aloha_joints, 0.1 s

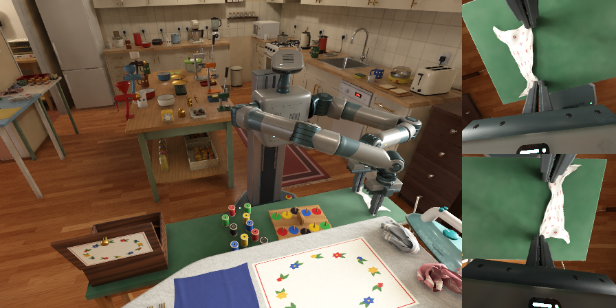R joints 101 -15 -115 56 -65 74 -105, 641 187 814, 0 0 -100, 16 99 0, 2. L joints 81 46 -81 124 86 -96 68, 496 211 813, 0 1 -100, -15 -99 -1, 4. Torso joints 575. Base. Camera 1242 -607 1633, -82 21 -54, 27 96 -3
[1.412, 0.811, -1.416, 2.168, 1.497, -1.671, 1.191, 0.03, 1.766, -0.264, -2.010, 0.981, -1.134, 1.283, -1.839, 0.01, 0.575, 0.000, 0.000, 0.000]

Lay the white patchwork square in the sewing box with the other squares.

[1.410, 0.811, -1.417, 2.167, 1.496, -1.670, 1.189, 0.00, 1.765, -0.265, -2.009, 0.976, -1.133, 1.287, -1.842, 0.01, 0.575, 0.000, 0.000, 0.000]
